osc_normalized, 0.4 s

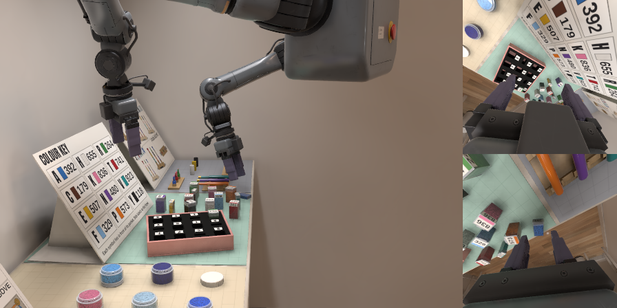R 418 -292 75, -31 -1 -95, 2 -100 0, 44. L 483 167 265, 5 -19 -98, 88 -46 14, 94. Base. Camera -320 1110 533, 46 -85 -24, -88 -47 -1

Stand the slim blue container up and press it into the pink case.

[-0.029, 0.003, -0.126, 0.011, 0.367, -0.193, 0.06, 0.000, 0.000, 0.000, 0.000, 0.000, 0.000, -1.00, 0.000, 0.000, 0.000]
